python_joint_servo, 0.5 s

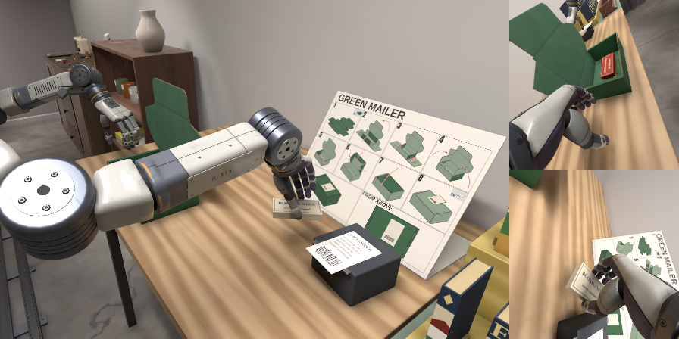R joints 46 51 -32 64 76 -60 -61, 669 -469 904, 24 -23 -94, 67 74 -1, 53, tips 15 14 124, 21 81 125, 4 81 126, -12 76 122, -27 78 109. L joints 33 39 -33 102 73 -73 -33, 520 147 889, 2 -7 -100, -36 93 -7, 70, tips 15 -4 125, 21 -89 126, 4 -90 125, -13 -90 122, -27 -89 109. Torso joints 714. Base. Camera 209 -900 1293, 56 70 -44, 78 -63 0
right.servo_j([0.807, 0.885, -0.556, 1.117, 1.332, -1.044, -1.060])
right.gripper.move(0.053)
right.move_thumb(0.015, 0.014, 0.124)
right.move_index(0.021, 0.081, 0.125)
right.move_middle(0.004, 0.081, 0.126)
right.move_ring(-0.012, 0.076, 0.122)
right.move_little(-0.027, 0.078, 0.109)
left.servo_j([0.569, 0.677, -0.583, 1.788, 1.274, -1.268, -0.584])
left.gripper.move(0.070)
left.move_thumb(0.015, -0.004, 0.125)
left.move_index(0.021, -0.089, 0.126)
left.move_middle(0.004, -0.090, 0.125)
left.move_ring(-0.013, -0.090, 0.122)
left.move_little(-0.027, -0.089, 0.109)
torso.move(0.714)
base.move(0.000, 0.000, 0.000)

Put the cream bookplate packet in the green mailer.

right.servo_j([0.555, 1.102, -0.526, 1.747, 1.021, -1.020, -0.258])
right.gripper.move(0.038)
right.move_thumb(0.015, 0.026, 0.123)
right.move_index(0.021, 0.074, 0.125)
right.move_middle(0.004, 0.077, 0.125)
right.move_ring(-0.012, 0.075, 0.122)
left.move_thumb(0.015, -0.004, 0.124)
left.move_little(-0.028, -0.092, 0.108)
